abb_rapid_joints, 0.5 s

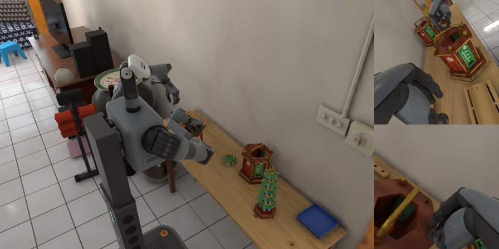R joints 50 0 -79 82 7 -87 92, 482 197 192, 7 2 -100, 100 -1 7, 3, tips 17 38 122, 24 57 124, 6 58 124, -14 43 57. L joints 48 79 -64 54 138 -75 -97, 515 538 227, 0 0 -100, -34 94 0, 27, tips 17 -25 123, 25 -68 125, 6 -68 125, -13 -40 67. Torso joints 779. Base. Camera -307 -1063 1345, 40 70 -59, 85 -53 -4
T_ROB_R: MoveAbsJ [49.9,0.0,-78.6,81.5,6.7,-86.7,92.2], vmax, fine, tool0;
T_ROB_R: g_MoveTo 2.7;
T_ROB_R: Set_thumb [16.9,38.3,122.4];
T_ROB_R: Set_index [24.4,56.5,123.7];
T_ROB_R: Set_middle [5.6,58.4,124.4];
T_ROB_R: Set_ring [-13.6,42.9,56.6];
T_ROB_L: MoveAbsJ [48.0,79.0,-63.7,54.4,137.5,-74.7,-97.0], vmax, fine, tool0;
T_ROB_L: g_MoveTo 27.2;
T_ROB_L: Set_thumb [16.8,-24.7,123.4];
T_ROB_L: Set_index [25.5,-68.3,125.0];
T_ROB_L: Set_middle [5.6,-68.4,124.5];
T_ROB_L: Set_ring [-13.1,-40.3,66.6];
Set_torso [778.8];
Set_base [0.0,0.0,0.0];

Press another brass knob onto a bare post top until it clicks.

T_ROB_R: MoveAbsJ [49.7,0.1,-77.9,82.0,7.6,-87.3,91.3], vmax, fine, tool0;
T_ROB_R: g_MoveTo 0.0;
T_ROB_R: Set_thumb [17.0,37.7,122.2];
T_ROB_R: Set_index [24.4,55.7,123.8];
T_ROB_R: Set_middle [5.6,57.8,124.5];
T_ROB_R: Set_ring [-13.5,42.7,56.4];
T_ROB_L: MoveAbsJ [48.2,78.9,-63.7,54.1,137.4,-74.9,-96.9], vmax, fine, tool0;
T_ROB_L: g_MoveTo 27.1;
T_ROB_L: Set_thumb [16.7,-24.2,123.5];
T_ROB_L: Set_index [25.5,-68.1,125.1];
T_ROB_L: Set_middle [5.6,-68.6,124.6];
T_ROB_L: Set_ring [-13.2,-40.2,66.7];
Set_torso [777.5];
